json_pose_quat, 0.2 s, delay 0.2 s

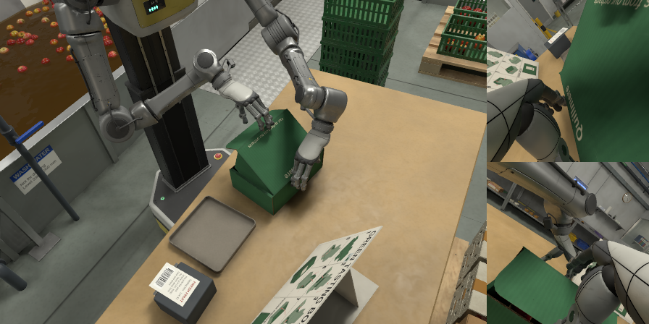R 480 6 1000, 34 3 -94, 94 7 34, 91, tips 11 4 134, 25 110 135, 6 113 135, -12 101 131. L 672 24 887, 3 0 -100, -16 99 -1, 104, tips 9 9 133, 25 -112 135, 6 -113 136, -11 -113 132. Base. Camera 1143 -580 1812, -52 41 -75, 69 72 -10
{"right": {"position": [0.480, 0.006, 1.000], "rotation": [0.118, 0.669, 0.723, 0.129], "gripper": 0.091, "thumb": [0.011, 0.004, 0.134], "index": [0.025, 0.110, 0.135], "middle": [0.006, 0.113, 0.135], "ring": [-0.012, 0.101, 0.131]}, "left": {"position": [0.672, 0.024, 0.887], "rotation": [0.016, -0.081, 0.997, -0.002], "gripper": 0.104, "thumb": [0.009, 0.009, 0.133], "index": [0.025, -0.112, 0.135], "middle": [0.006, -0.113, 0.136], "ring": [-0.011, -0.113, 0.132]}, "base": [0.000, 0.000, 0.000]}

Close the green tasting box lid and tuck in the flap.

{"right": {"position": [0.482, 0.006, 1.021], "rotation": [0.096, 0.648, 0.748, 0.107], "gripper": 0.082, "thumb": [0.011, 0.008, 0.133], "index": [0.025, 0.103, 0.135], "middle": [0.006, 0.106, 0.135], "ring": [-0.012, 0.099, 0.132]}, "left": {"rotation": [0.017, -0.080, 0.997, -0.001], "thumb": [0.009, 0.010, 0.133], "index": [0.026, -0.113, 0.135]}}
